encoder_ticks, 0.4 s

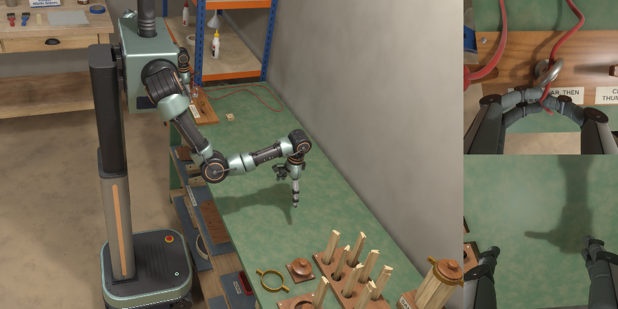R joints 25 20 86 19 -111 -92, 529 -365 142, 0 0 -100, 0 100 0, 126, tips 0 -75 146, 12 74 147, -12 74 147. L joints -36 72 91 71 -46 91, 325 565 32, 15 0 -99, -1 -100 0, 0, tips 0 10 130, 12 -5 131, -12 -4 131. Torso joints 884. Base. Camera -105 -1415 1246, 27 73 -62, 96 -28 9
2328,2276,3024,2270,788,1007,126,0,-75,146,12,74,147,-12,74,147,1636,2872,3087,2860,1530,3086,0,0,10,130,12,-5,131,-12,-4,131,884,0,0,2048

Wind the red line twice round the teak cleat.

2328,2276,3025,2270,788,1007,126,0,-75,146,12,74,147,-12,74,147,1689,2871,3162,2815,1362,3334,0,0,1,124,12,1,128,-12,4,127,884,0,0,2048
